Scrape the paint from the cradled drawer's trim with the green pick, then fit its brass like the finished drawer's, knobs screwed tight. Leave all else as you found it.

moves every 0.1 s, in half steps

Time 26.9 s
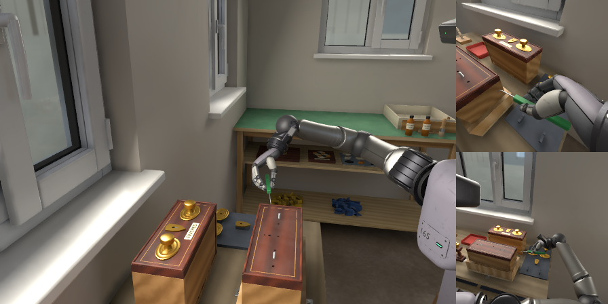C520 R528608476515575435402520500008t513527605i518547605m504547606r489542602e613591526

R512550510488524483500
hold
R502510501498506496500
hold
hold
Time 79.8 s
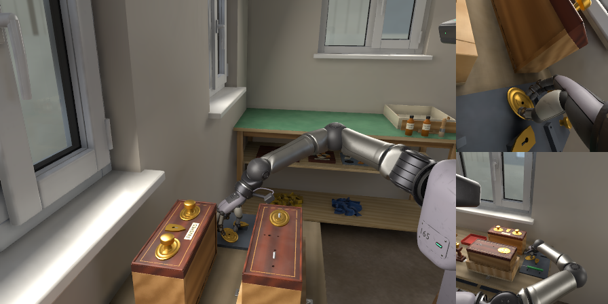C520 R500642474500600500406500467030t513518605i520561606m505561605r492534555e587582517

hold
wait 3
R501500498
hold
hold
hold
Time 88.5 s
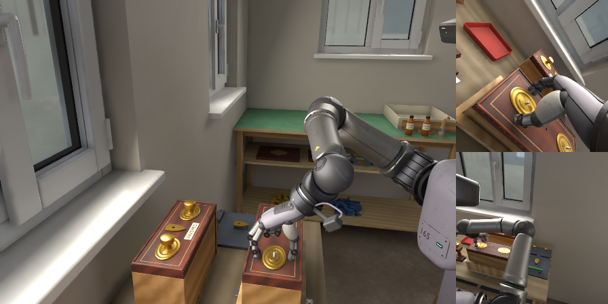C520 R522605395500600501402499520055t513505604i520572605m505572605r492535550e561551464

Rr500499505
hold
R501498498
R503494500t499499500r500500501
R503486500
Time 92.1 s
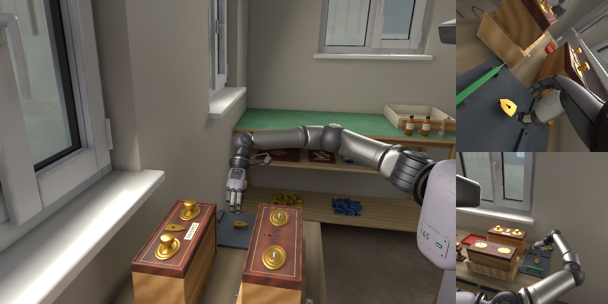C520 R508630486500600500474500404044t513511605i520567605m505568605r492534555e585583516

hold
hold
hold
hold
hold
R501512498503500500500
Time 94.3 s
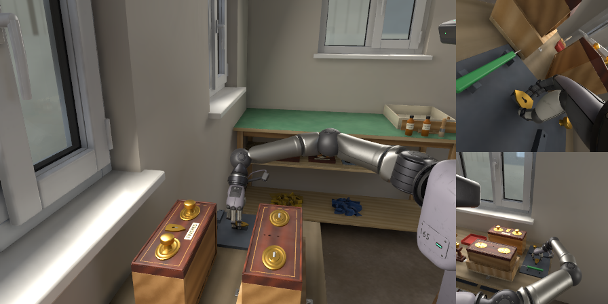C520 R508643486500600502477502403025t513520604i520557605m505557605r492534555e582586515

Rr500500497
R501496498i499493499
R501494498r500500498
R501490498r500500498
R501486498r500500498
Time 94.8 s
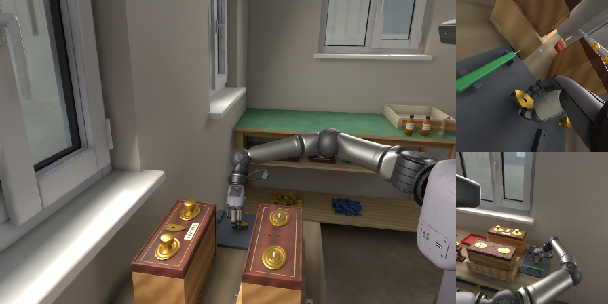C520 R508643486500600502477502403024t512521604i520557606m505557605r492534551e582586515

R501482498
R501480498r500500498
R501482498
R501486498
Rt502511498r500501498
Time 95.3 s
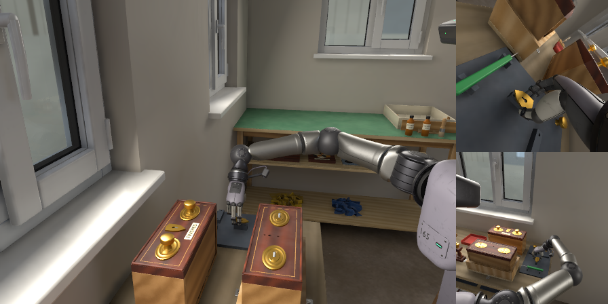C520 R508640486500600502477502403024t512520604i520556606m505557605r492534549e583585515

hold
hold
hold
R503472497t501511497r500501499
R502442494
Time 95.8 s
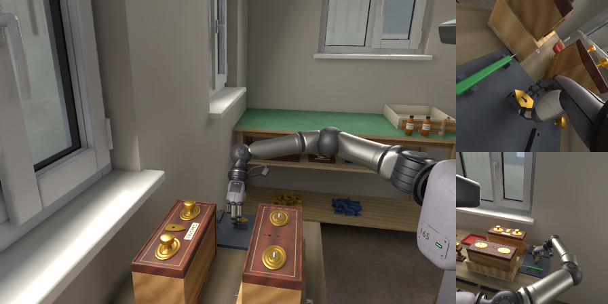C520 R508639486500600502477502403024t513520604i520556606m505557605r492535547e583585515

R505408481
R508386465
R512378442
R515380422e497474495
R521390403
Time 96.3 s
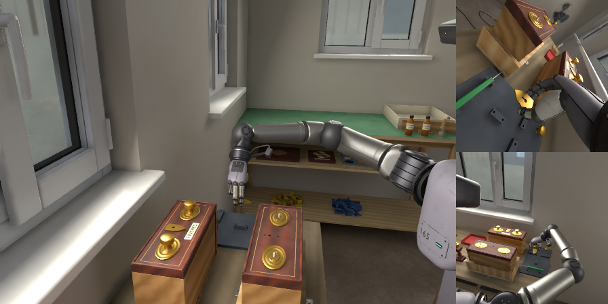C520 R509618479500600502477502403024t513520604i520556606m505557605r492536547e584579515

R525402388
R527416377
R529430368
R528442362
R531452359
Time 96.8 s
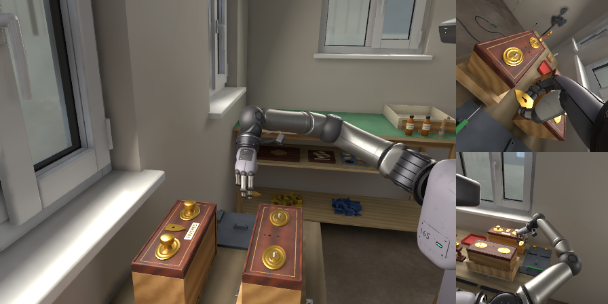C520 R514601454500600502477502403024t513520604i520556606m505557605r492536547e580573511

R530462356e462470458
R530472354t500511498
R530486354
R529500361498498499500
R525518385
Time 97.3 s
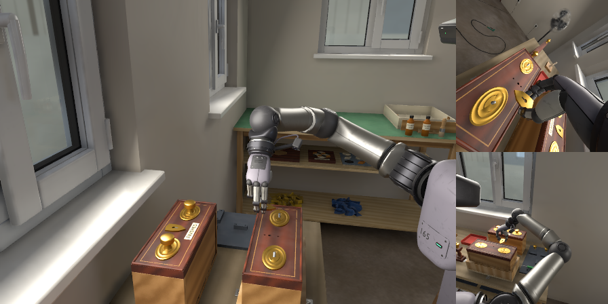C520 R519596426500600502478502403024t513520604i520556606m505557605r492536547e571566501

R519532417
R512530451
hold
hold
hold
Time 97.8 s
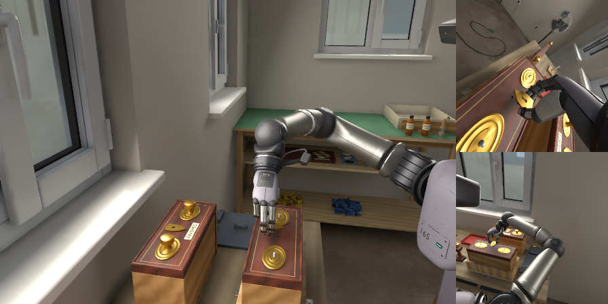C520 R522601415501600501478502402024t513520604i520556606m505557605r492536547e568565496

hold
R501502498
R501506498
R501512498
R501514498
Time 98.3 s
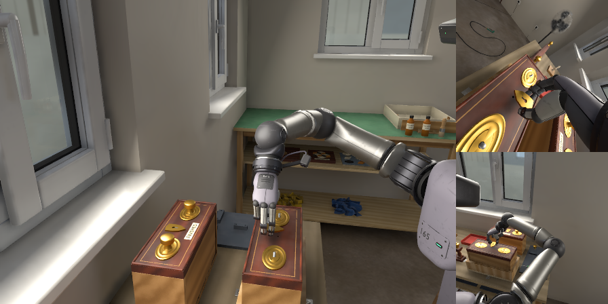C520 R522602415501600501478501402024t513520604i520556606m505557605r492536547e568566496

R501516498
R501514498
R501510498
R501506498
R501504498
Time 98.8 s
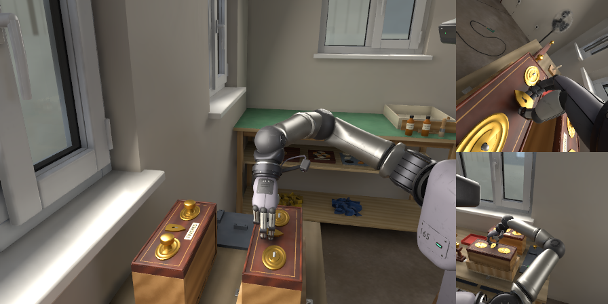C520 R522605415501600501478501402024t513520604i520556606m505557605r492536547e568566497

hold
hold
Rt501508498i500495498m500496498
Rt500503500i500498500m500499500
R501500498t500499500i500501500m500501500
Rt500498500i500503500m500503500
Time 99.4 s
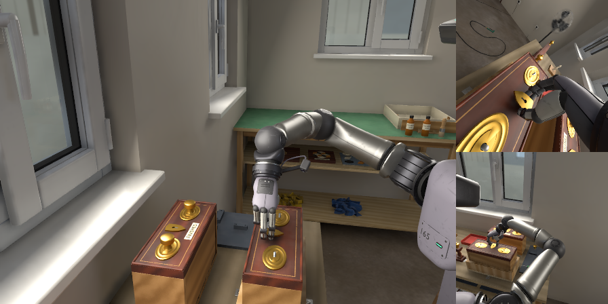C520 R522605415501600501478501402026t512518605i520556606m505557605r492536547e568566497

Rt500497500i500504500m500504500
Rt500496500i500505500m500505500
Ri500508500m500504500r500499504
Rt500499500i500508500r500498506
Rr500498507
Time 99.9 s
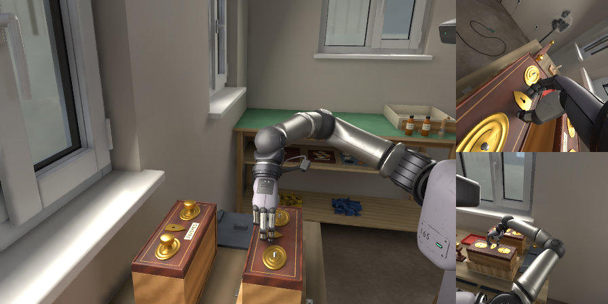C520 R522605415501600501478501402036t512515605i520564605m506563605r492534551e568566497

Ri500504500
Rr500500503
Ri500501500r500500502
R501496498
R501490498i500499500e499506502
R501484498i500498500
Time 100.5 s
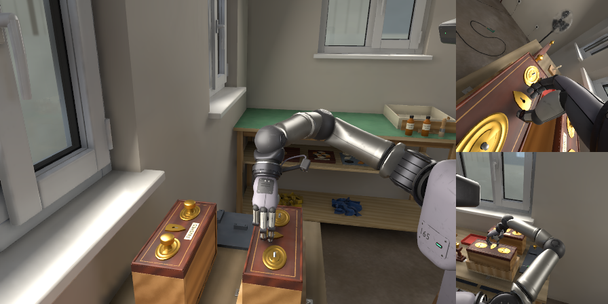C520 R522604415501600501478502402037t512515605i520566605m506563605r492534555e568567497

R501486498i500497500
hold
hold
hold
R501472498500502500500t500496500i500504500m500505500
R498448506500506500500t500495500i500505500m500506500
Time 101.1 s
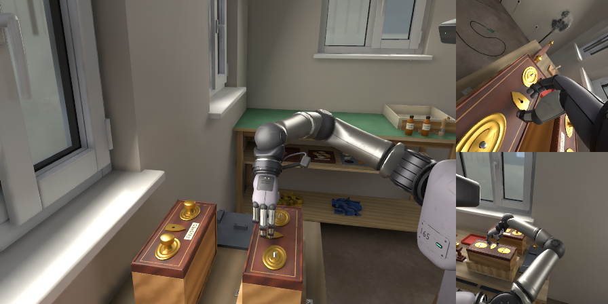C520 R522602415501600501478502402037t512515605i520564605m506564605r492534555e568567497

R482438537499514502500
R466446573499522502500
R449468606500528500500
R442490621500530500500
R437508627500532500500e527526540
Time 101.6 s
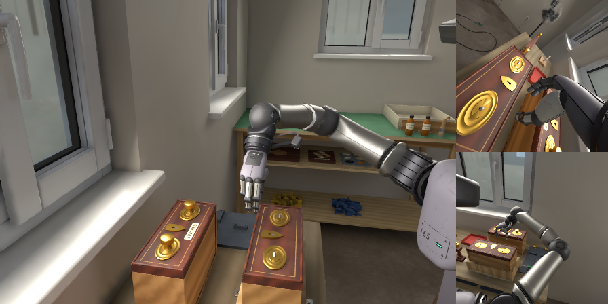C520 R514593429501600501464501407046t512510605i520568605m506569605r492534555e572565501

R437520627500532500500
R435528628502532501500
R435534628502532501500
R437538627502532501500
R438542625500532500500
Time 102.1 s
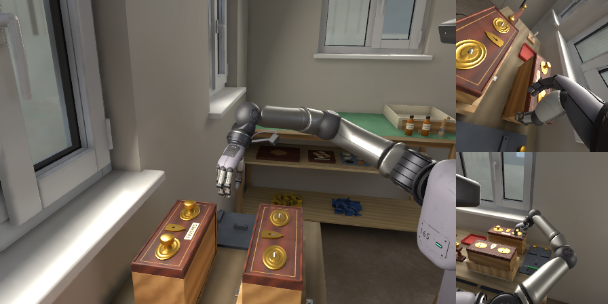C520 R501599455501600500444500417046t512510605i520568605m506569605r492534555e577570508

R439544624500532500500
R439548624502534501500
R439550621502534501500e493524499
R439554621502534501500e485526493
R440560619500532503500e479528488
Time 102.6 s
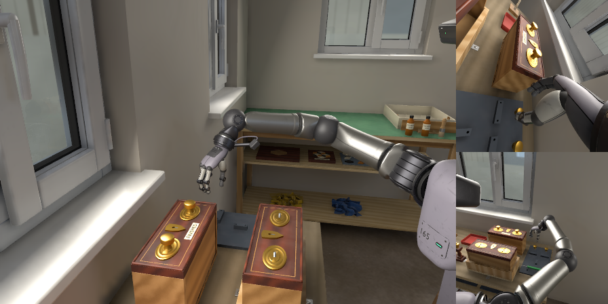C520 R488609480501600500427500432046t512510605i520568605m506569605r492534555e576574508

R443566616500532503500e470526480
R445572610502532501500e463532469
R450578601502532501500
R463580576502528501500
R476574551502522501500
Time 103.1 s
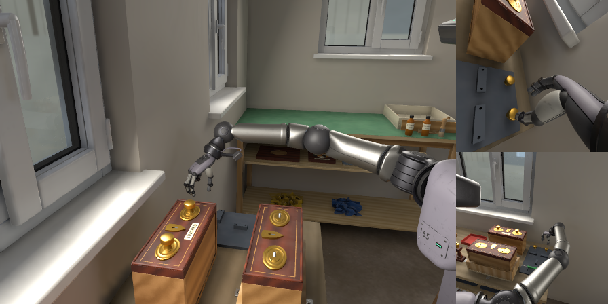C520 R477624502500600499414500449046t512510605i520568605m506569605r492534555e569581502

R488552527502514501500
hold
hold
R501500498500502500500
hold
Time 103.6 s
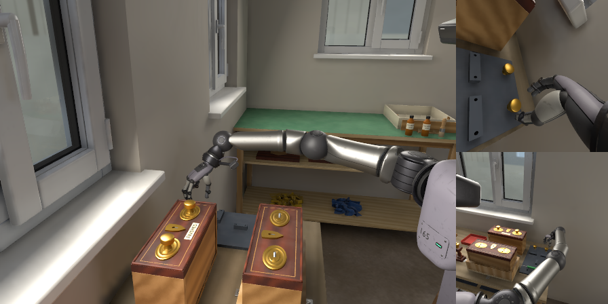C520 R476631506500600500411500455046t512510605i520568605m506569605r492534555e567584501

hold
hold
R501512498
R500526497
R498544499
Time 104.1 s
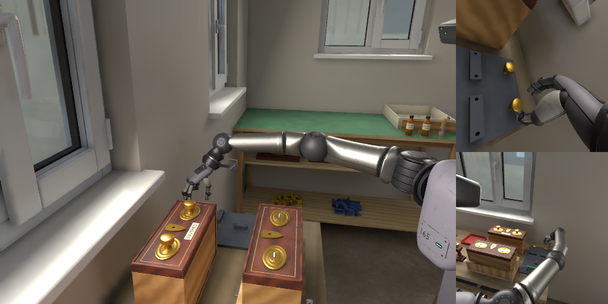C520 R475633506500600500411500455046t512510605i520568605m506569605r492534555e567585501

R498550499t501506500i500496500m500496500
R500548500i500495500m500495500
R501538498t500506500i500495500
R503524500t500505500i500495500m500495500
Rt500505500i500495500m500495500
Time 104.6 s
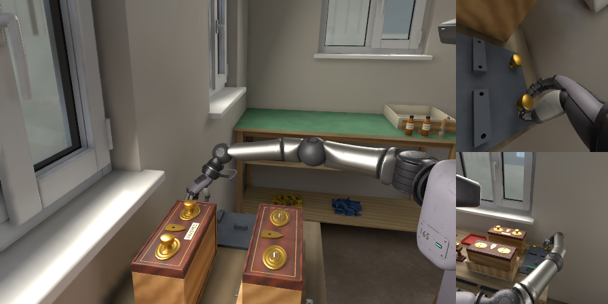C520 R475642506500600500411500455033t513517605i520562605m506563605r492534555e566589499

Ri500495500m500495500
Rt500505500i500495500m500495500
Rt500505500i500495500m500495500
Rt500501500i500499500m499500500
Rt501508498i499497499m500498499
Rt501514496i499495498m500495498r500500498
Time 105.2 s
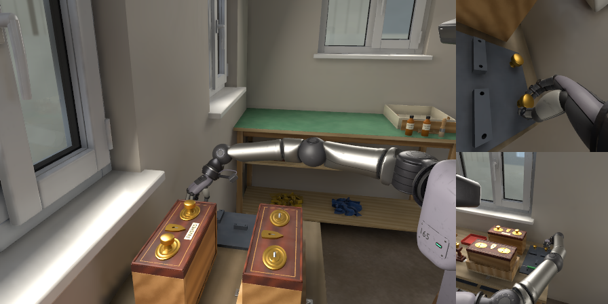C520 R475642506500600500411500455025t513521605i520558605m505559605r492534555e566589499

Rt502519494i499492498m500492497
Rt501517495i499491498r500500497
R503482497500498500500i499490498m500491497
R503456497500496500500r500500498
R506426487502486501500r500500498
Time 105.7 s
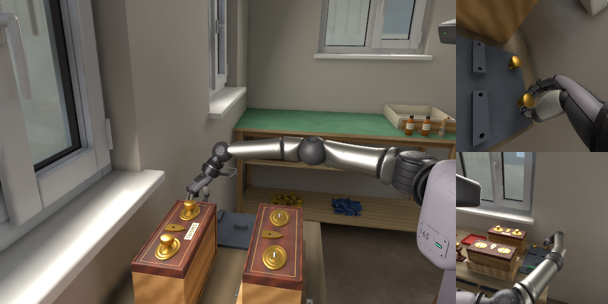C520 R475639506500600500411500454023t513522604i520558605m506558605r492534552e566588499

R514400470502472501500
R525388445500460500500r500500498
R535386423500454500500
R544396406500450500500r500501498e523462519
R550406393500448500500
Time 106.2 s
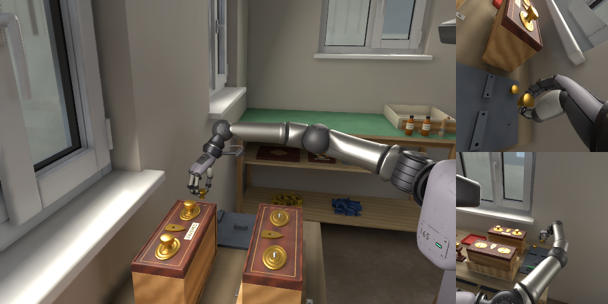C520 R480618493500600500428500431023t513522604i520558605m506558605r492534549e568579502

R553416386500448500500
R554424378500448500500r500501498
R555432377500448500500
R555438374500448500500
R556442373498448499500
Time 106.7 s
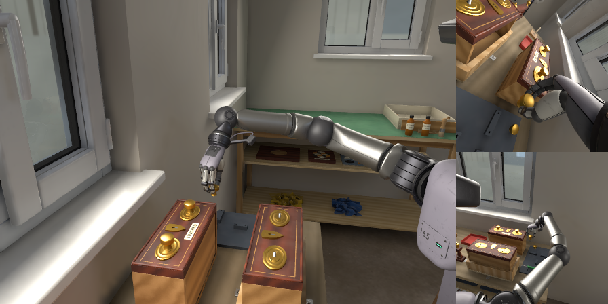C520 R491604469499600500457500410023t513522604i520558605m506558605r492535547e570573503

R557446371498448499500e485482477
R559450369500448500500e480484471
R558456367500448500500
R558460367500450500500
R560462365500450500500
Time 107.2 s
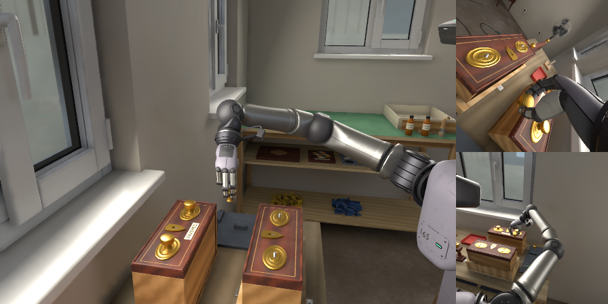C520 R502595442499600500492500400023t513522604i520558605m506558605r492535547e567569496

R561466366500448500500
R560470365500448500500
R560474365498448499500e465486427
R561480364498448499500e464490418
R561490364500450500500e465496414
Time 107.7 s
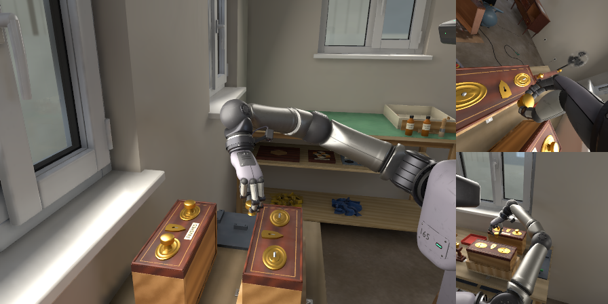C520 R514590415500600500528500404023t513522604i520558605m506558605r492535547e560565483

R560500365500450500500
R553516383500454500500
R540536411500460500500
R526540444500470500500
hold
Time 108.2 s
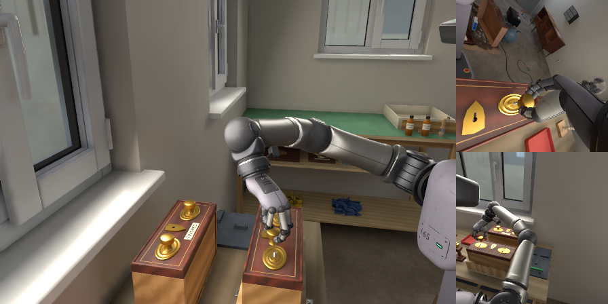C520 R522594396500600500554500416023t513522604i520558605m506558605r492535547e555566468

R507514488
hold
hold
hold
R503500500
R503504500
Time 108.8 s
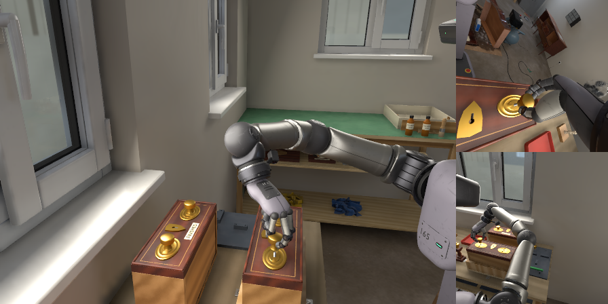C520 R522596395500600500556500417023t513522604i520558605m506558605r492535547e555567467

R503510500
R503516500t503516495i498490497r500501500
R501516498
R501516498
R501512498
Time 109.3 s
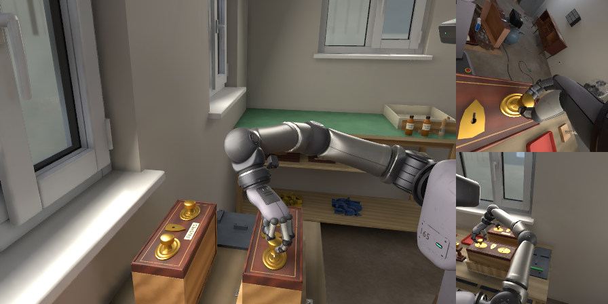C520 R522599395500600500555500417023t514522604i520557605m506557605r492536547e554568467

R503510500
hold
Rt500517495
hold
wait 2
R501498498500546500500
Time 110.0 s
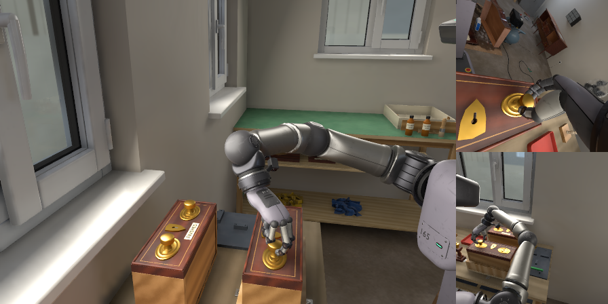C520 R522600395500600500555500417023t514522604i520557605m506557605r492536547e554568468

R501498498500592500500e527480577
R502498501500628500500
R503498500498640499500
R501498498497642500500e558420553
R501498498497640500500
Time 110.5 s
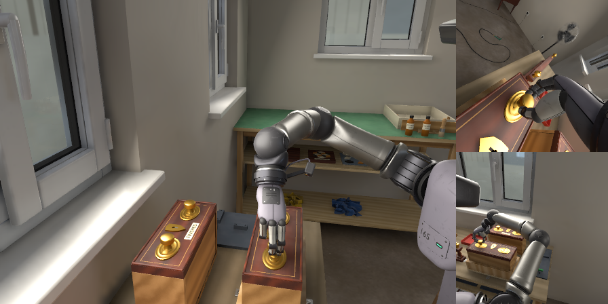C520 R522600395500600502481502402023t513522604i520557605m506557605r492536547e562559481

R503498497497640500500
R503498497497640500500e562386450
R501498498499642502500
R501498498499644502500e551410394
R500498500500646503500
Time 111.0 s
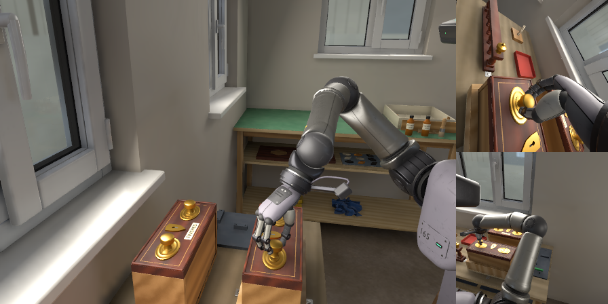C520 R523600395502600501408502461023t512522604i520557605m506558605r492536547e574538471

R500498500500648503500
R500498500500648503500e524476359
R500498500500648503500
R500498500502646501500e498524371
R501498498502646501500
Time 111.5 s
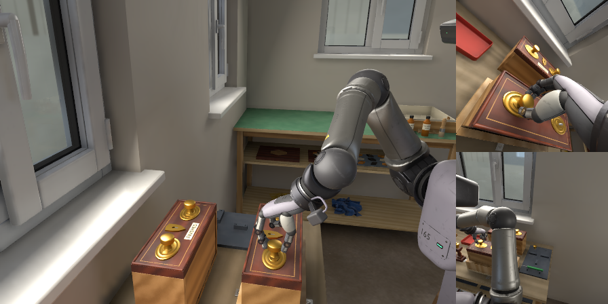C520 R522600395501600500419501558024t512521604i520557605m506557605r492536547e578533444

R503498500502646501500e476560392
R503498500502642501500t502516496i499494498m499495498
R504498498500600500500t501507499i500497500m500498500
R504498498500542500500t500499500i500501500m500501500
R504498498500472500500t501498500i500502500m501502500
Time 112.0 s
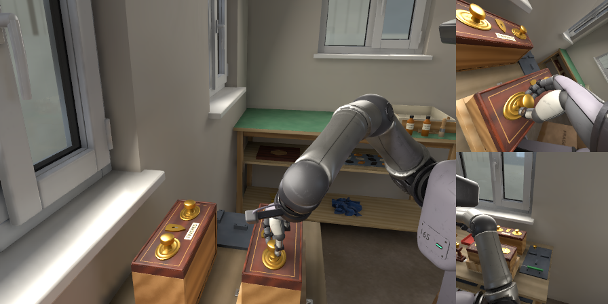C520 R522600395500600500486500599025t511520605i520557605m505558605r492536547e574543428

R503500500500416500500t501497500i500503500m500502500e519454549
R503500500500378500500t501496500i500504500m500504500
R504498498500362500500t500496500i500504500m500504500r500499503e521444603
R504498498500356500500m500503500r500499504
R504498498500354500500t500499500r500499504
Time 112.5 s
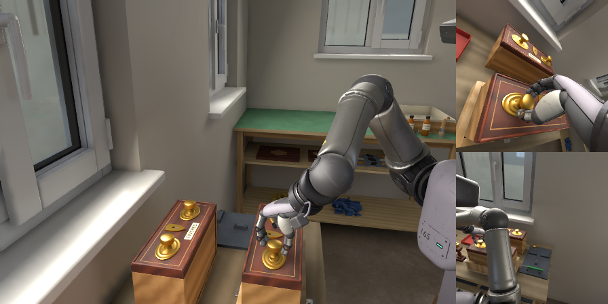C520 R522600395500600500423500563035t512515605i520562605m506563605r492535549e578534442

R504498498500354500500r500499505e493492637
R504498498500354500500r500499504
R504498498499354502500r500499504
R504498498499354502500e459566635
R501498498499356502500
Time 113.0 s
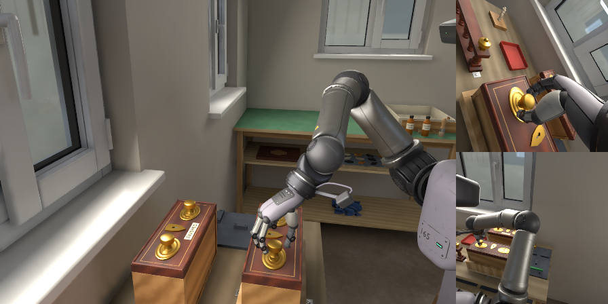C520 R523600395501600501406501467035t512515605i520563605m506563605r492534555e575536469

R500498500499360502500
R497498500499362502500
R497498500497362503500e438616534
R497498500497360503500
R499500502497356500500
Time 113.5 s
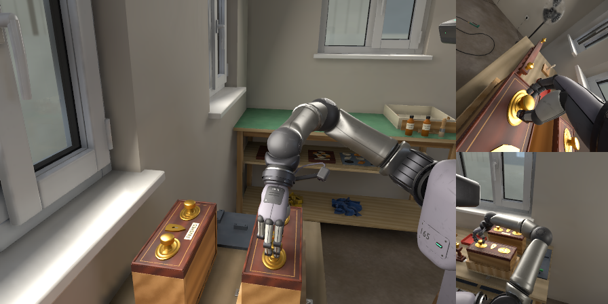C520 R523600395500600501473501404035t512515605i520563605m506563605r492534555e563558482

R500498500497354500500
R503498497497352500500t500501500m500499500e449556398
R504498495497352500500t500506500i500496500m500495500
R504500495497352500500
R504498498498380499500i500496500m500495500
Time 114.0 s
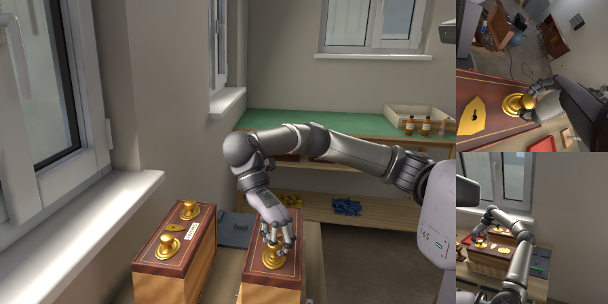C520 R522600395500600500568501427029t512519605i520560605m506560605r492534555e554569463

R504498498498424499500t500501500m500499500
Rt501506498i500498499m500498499r500500499
Rt501513497i499496499m499495498r500500497
Rt501518495i499494499m499493498
Ri499494499
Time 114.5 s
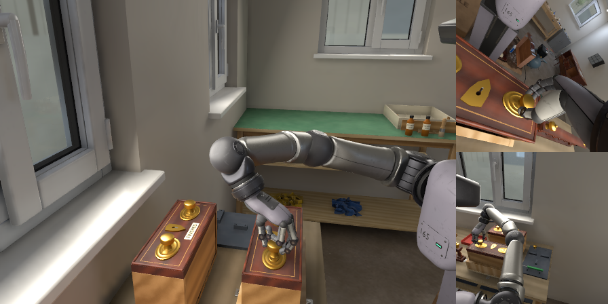C520 R522600395501600499588499453024t513521604i520558605m505557605r492534553e553570452

R504498498502510501500t501522493i499491498m500490497r500500498
R503498497502550501500t503532486i498485495m500485493r500500498e501502558
R503498497502592501500t503532487m500486494r500500498
R504498498500624500500t503531487r500500498
R503496500499638502500t502529489i499487496m500487495r500500498
